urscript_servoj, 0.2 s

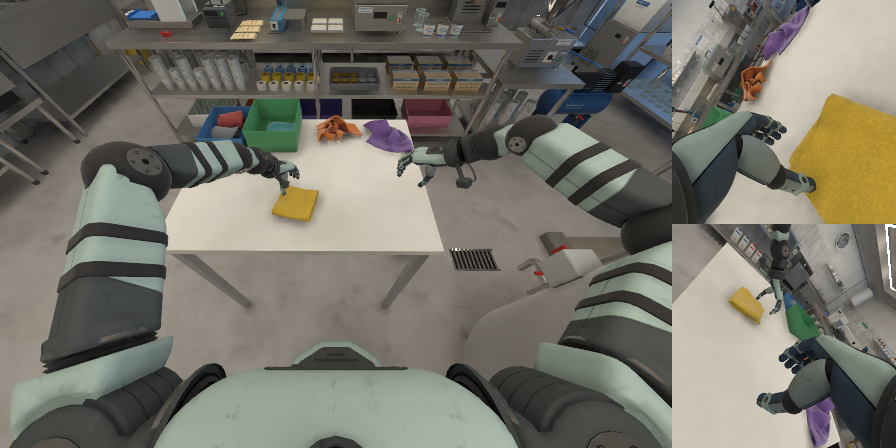R joints 106 53 76 85 42 -26 -102, 579 -209 964, 9 15 -98, 52 84 18, 50, tips 13 8 104, 18 70 105, 3 71 105, -11 71 102. L joints 109 17 29 68 9 -11 -45, 669 157 847, 2 -1 -100, -90 43 -2, 70, tips 13 2 105, 18 -81 105, 3 -81 105, -11 -81 102. Torso joints 690. Base. Head 0 56. Camera 127 -1 1411, 56 0 -83, 0 -100 0
servoj([1.8413, 0.9242, 1.3257, 1.4836, 0.7410, -0.4572, -1.7827]) # right
rq_move(96) # right
set_thumb([0.013, 0.008, 0.104]) # right
set_index([0.018, 0.070, 0.105]) # right
set_middle([0.003, 0.071, 0.105]) # right
set_ring([-0.011, 0.071, 0.102]) # right
servoj([1.8997, 0.2945, 0.5103, 1.1884, 0.1627, -0.1916, -0.7885]) # left
rq_move(35) # left
set_thumb([0.013, 0.002, 0.105]) # left
set_index([0.018, -0.081, 0.105]) # left
set_middle([0.003, -0.081, 0.105]) # left
set_ring([-0.011, -0.081, 0.102]) # left
set_torso([0.690])
set_base([0.000, 0.000, 0.0000])
set_head([0.0000, 0.9778])

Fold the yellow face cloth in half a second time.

set_thumb([0.013, 0.007, 0.104]) # right
set_index([0.017, 0.071, 0.105]) # right
set_middle([0.004, 0.071, 0.105]) # right
set_ring([-0.010, 0.071, 0.102]) # right
servoj([1.9044, 0.3178, 0.5007, 1.1942, 0.1152, -0.2099, -0.8378]) # left
rq_move(33) # left
set_base([0.000, 0.000, 0.0001])
